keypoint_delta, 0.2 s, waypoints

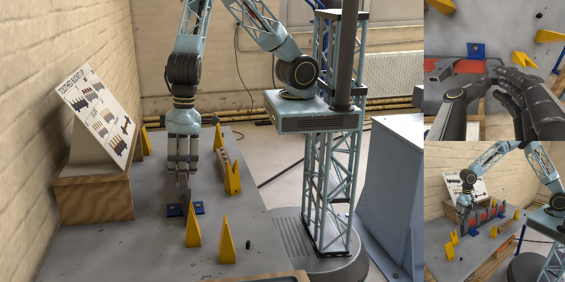R -108 471 981, -9 99 -9, 11 -7 -99, 10, tips 0 -17 175, 30 9 177, 0 17 179, -30 7 178. Camera 660, -2 37 93, 100 4 0

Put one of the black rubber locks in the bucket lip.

R500501500500500505501499496t500499500i500500500m500501500r500500501
